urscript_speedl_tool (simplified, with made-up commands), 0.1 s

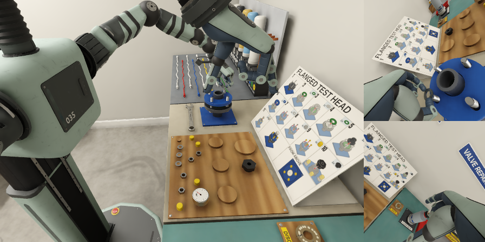R 81 146 278, -1 100 0, 99 1 -12, 61, tips 13 -11 103, 13 89 104, 5 37 62, -9 34 56. L 174 440 852, 2 100 -3, -72 4 70, 10, tips 14 -23 91, 15 -53 92, 5 -38 53, -8 -36 48. Base. Camera 573, -4 59 81, 100 6 0

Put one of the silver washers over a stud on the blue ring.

right: speedl(in_tool([0.000, 0.000, 0.000, 0.00, 0.00, 0.00]), a=5)
right: rq_move(63)
right: set_thumb([0.000, 0.000, 0.000])
right: set_index([0.000, 0.000, 0.000])
right: set_middle([0.000, 0.000, 0.000])
right: set_ring([0.000, 0.000, 0.000])
left: speedl(in_tool([0.000, 0.000, 0.000, 0.00, 0.00, 0.00]), a=5)
left: rq_move(255)
left: set_thumb([0.000, 0.000, 0.000])
left: set_index([0.000, 0.000, 0.000])
left: set_middle([0.000, 0.000, 0.000])
left: set_ring([0.000, 0.000, 0.000])
set_base([0.000, 0.000, 0.00])
